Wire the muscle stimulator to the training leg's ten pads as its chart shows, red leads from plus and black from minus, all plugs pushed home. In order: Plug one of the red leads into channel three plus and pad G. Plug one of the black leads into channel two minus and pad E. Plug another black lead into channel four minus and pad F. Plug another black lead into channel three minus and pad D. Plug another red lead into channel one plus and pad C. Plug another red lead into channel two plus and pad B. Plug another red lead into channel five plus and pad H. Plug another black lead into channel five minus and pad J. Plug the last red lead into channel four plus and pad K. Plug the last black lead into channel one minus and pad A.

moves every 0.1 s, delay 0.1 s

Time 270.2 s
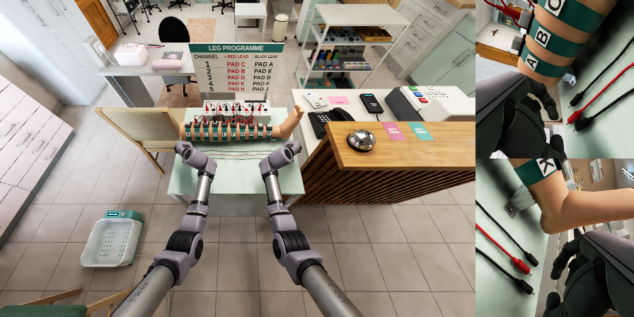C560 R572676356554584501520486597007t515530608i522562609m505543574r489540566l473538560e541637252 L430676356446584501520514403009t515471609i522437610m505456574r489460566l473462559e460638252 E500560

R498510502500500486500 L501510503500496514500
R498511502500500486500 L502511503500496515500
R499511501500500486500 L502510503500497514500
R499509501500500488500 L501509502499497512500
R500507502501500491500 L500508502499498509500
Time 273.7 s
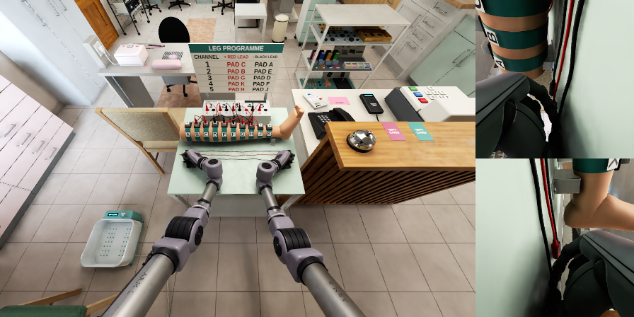C560 R572688353580560501515479597000t515535607i522557609m505543572r489540564l473538558e541637253 L431688354420560494523521405001t515465608i522442609m505456574r489460566l473462559e460631261 E500560

Rm500500497r500500497l500500498 Lt501493497i499508496m500500497r500500497
Rt501508496i499492496m500500497l500500498 Lm500500497r500500497l500500498
Rm500500497r500500497l500500498 Lm500500497l500500498
Li499509496m500500497r500500497l500500498
R500500499t502508497m500500497r500501497l500501498 L501501499499500499500m500500497l500499498
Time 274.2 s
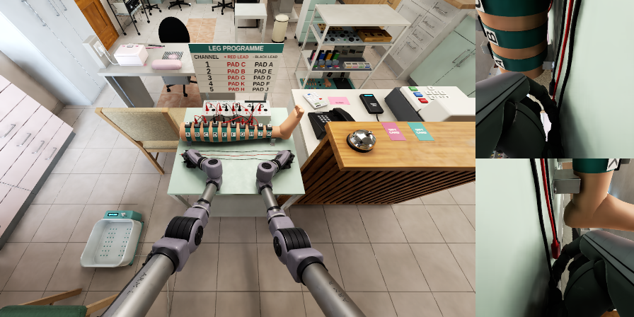C560 R572688353580560501515479597000t515536607i522557609m505543568r489540560l473538555e541637253 L431688354420560494523521405000t515464607i522442609m505456569r489460561l473462556e460631261 E500560

R499495500499499502500 L501496500499500497500
R499488503499499505500t502507497i499492496m500500497r500501498l500501498 L502489502499501495500m500500497r500499498l500499498
R498480506499499509500t502504499i500495498m500501498r500501499l500501498 L503480506500502492500t501495499i499506497m500500497r500499498l500499498
R496472509499499512500t502503499i500496498r500502499 L504473509500503489500t501496499i500505497r500499498
R494466510498498515500m500501500r500501500 L505467510499504485500m500499498r500499499l500499499
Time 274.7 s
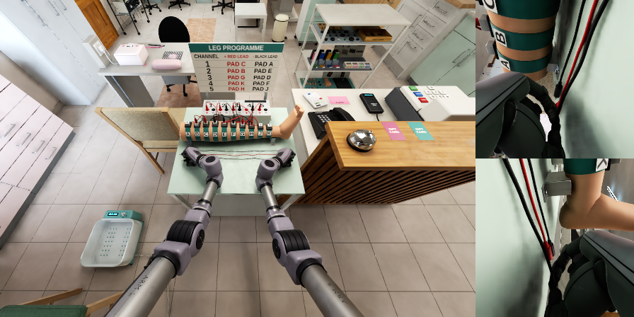C560 R572684354575566501515482597000t515536608i522557609m505544563r488541557l473539552e540637252 L432684355425566494524518405000t515464607i522443609m505456564r488459558l473461552e461633258 E500560

R493463511498497517500t501505498i500495498l500501500 L506463510499504483500t501494497i499506496m500499499r500499499l500499499
R494461511498497518500i500494497 L506461510499504482500i499507496r500499499
R494460508498498519500t501507497 L507461508499504481500t502492497i500508495r500499499
R493460504498498519500i499493496r500500499 L507460505498504481500
R492460500497497518500t501508496i499492495m500500499 L507459500498504482500i499509495
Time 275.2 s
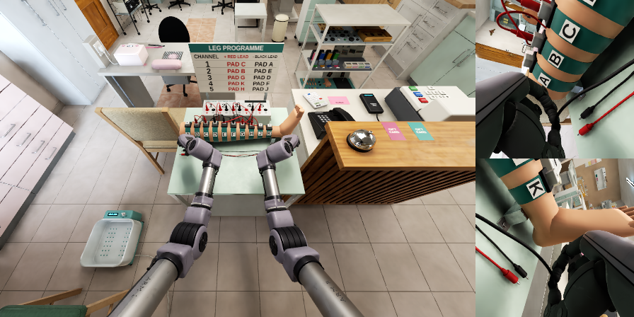C560 R567665359551586502515489598000t515535608i522557610m505545563r488542556l472540551e538635255 L436665360449586498520510403000t515464608i522443609m505455562r488458556l472460551e464633257 E500560

R492458496497497518500t502508496 L506457495499504482500
R492455492498497519500t502509496i499491495 L507455491499504481500
R492456489498497519500 L507457488498504481500
R493455487497498519500 L507455487498504481500
R492454487497498519500 L506454487498504481500
